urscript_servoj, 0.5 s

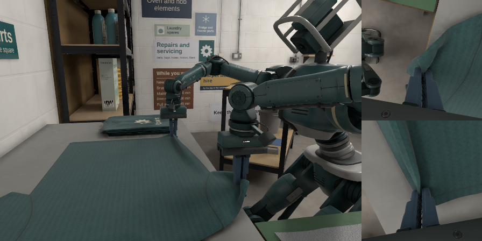R joints 112 38 -122 87 -72 74 -50, 521 -236 830, 0 -2 -100, 100 1 0, 4. L joints 122 56 -124 112 -76 78 -41, 420 267 860, 0 0 -100, 100 -1 0, 4. Torso joints 260. Base. Camera 658 800 1153, -16 -96 -24, -99 16 0
servoj([1.9482, 0.6671, -2.1358, 1.5121, -1.2573, 1.2901, -0.8689]) # right
rq_move(246) # right
servoj([2.1317, 0.9847, -2.1570, 1.9574, -1.3273, 1.3646, -0.7216]) # left
rq_move(246) # left
set_torso([0.260])
set_base([0.000, 0.000, 0.0000])

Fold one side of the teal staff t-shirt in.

servoj([2.0247, 0.7807, -2.1593, 1.7600, -1.3025, 1.2842, -0.7398]) # right
rq_move(255) # right
servoj([2.2278, 1.0970, -2.1731, 2.1423, -1.3191, 1.4169, -0.6427]) # left
rq_move(241) # left
set_base([0.000, 0.000, 0.0001])
